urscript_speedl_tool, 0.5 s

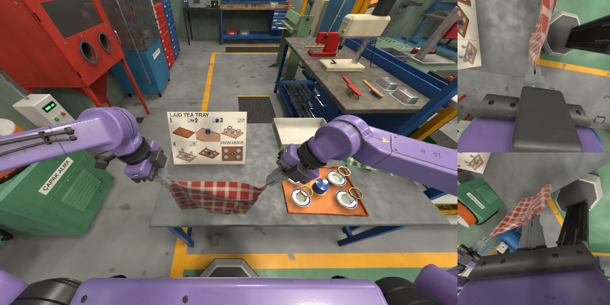R 129 404 233, -49 87 3, 79 46 -40, 2. L -189 403 231, 21 98 0, 0 0 -100, 2. Base. Head 0 50. Camera 1542, 0 77 64, 100 0 0

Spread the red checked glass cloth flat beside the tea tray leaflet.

speedl(in_tool([-0.004, -0.007, 0.005, -0.07, 0.06, 0.68]), a=5) # right
rq_move(250) # right
speedl(in_tool([-0.014, -0.001, -0.002, 0.00, 0.00, 0.00]), a=5) # left
rq_move(255) # left
set_base([0.000, 0.000, 0.000])
set_head([0.00, 0.00])
